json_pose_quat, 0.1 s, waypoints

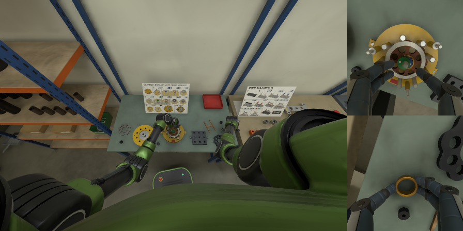R 427 -570 838, -1 3 -100, -36 93 3, 35, tips 0 -25 144, 12 27 146, -12 27 147. L 487 -84 913, 0 0 -100, 16 -99 0, 43, tips 0 30 145, 12 -29 147, -12 -29 147. Base. Head -11 60. Camera 100 -16 1827, 49 -9 -87, -19 -98 0
{"right": {"position": [0.427, -0.570, 0.838], "rotation": [0.002, 0.186, -0.983, -0.015], "gripper": 0.035, "thumb": [0.000, -0.025, 0.144], "index": [0.012, 0.027, 0.146], "middle": [-0.012, 0.027, 0.147]}, "left": {"position": [0.487, -0.084, 0.913], "rotation": [0.000, 0.997, 0.079, 0.000], "gripper": 0.043, "thumb": [0.000, 0.030, 0.145], "index": [0.012, -0.029, 0.147], "middle": [-0.012, -0.029, 0.147]}, "base": [0.000, 0.000, 0.000], "head": [-0.186, 1.050]}

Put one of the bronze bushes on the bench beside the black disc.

{"right": {"position": [0.428, -0.570, 0.835], "rotation": [0.001, 0.186, -0.982, -0.012], "gripper": 0.040, "thumb": [0.000, -0.028, 0.144], "index": [0.012, 0.031, 0.147], "middle": [-0.012, 0.031, 0.147]}, "left": {"position": [0.487, -0.083, 0.914], "gripper": 0.042, "index": [0.012, -0.030, 0.147], "middle": [-0.012, -0.030, 0.147]}, "head": [-0.179, 1.050]}
